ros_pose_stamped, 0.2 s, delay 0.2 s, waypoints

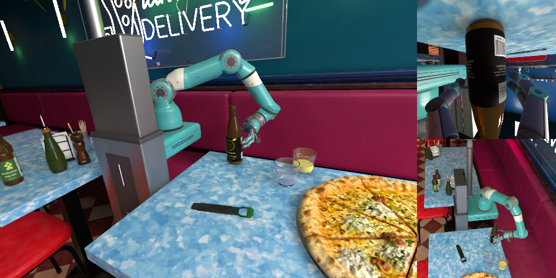R 93 -303 87, -86 35 -38, -38 -92 0, 71, tips 0 -43 122, 10 42 123, -10 42 123. Camera -620 -614 381, 80 49 -34, 49 -87 -8
pose: {position: {x: 0.0935, y: -0.3034, z: 0.0866}, orientation: {x: -0.813, y: 0.162, z: 0.548, w: 0.108}}
gripper: {position: 0.0710}
thumb: {thumb_x: 0.0000, thumb_y: -0.0433, thumb_z: 0.1220}
index: {index_x: 0.0097, index_y: 0.0421, index_z: 0.1232}
middle: {middle_x: -0.0097, middle_y: 0.0421, middle_z: 0.1232}

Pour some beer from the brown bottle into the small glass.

pose: {position: {x: 0.0903, y: -0.3025, z: 0.0855}, orientation: {x: -0.813, y: 0.165, z: 0.548, w: 0.108}}
gripper: {position: 0.0713}
thumb: {thumb_x: 0.0000, thumb_y: -0.0433, thumb_z: 0.1230}
index: {index_x: 0.0097, index_y: 0.0431, index_z: 0.1232}
middle: {middle_x: -0.0097, middle_y: 0.0431, middle_z: 0.1232}
